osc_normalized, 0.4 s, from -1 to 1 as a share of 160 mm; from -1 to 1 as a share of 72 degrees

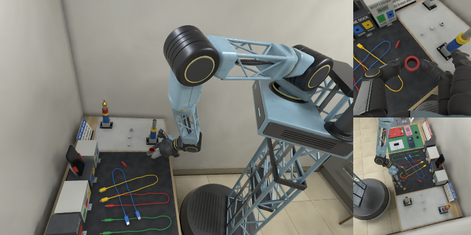R 567 112 933, 68 -17 -72, -26 -96 -1, 30, tips 0 -28 175, 30 98 175, 0 26 178, -30 96 175. Camera 399 788 1752, 9 -77 -63, -96 -24 16

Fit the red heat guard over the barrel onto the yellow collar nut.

[0.142, -0.534, 0.237, 0.000, -0.001, 0.012, 0.79, 0.000, 0.000, 0.000, 0.000, -0.022, 0.007, 0.000, -0.007, -0.003, 0.000, -0.007, 0.005]
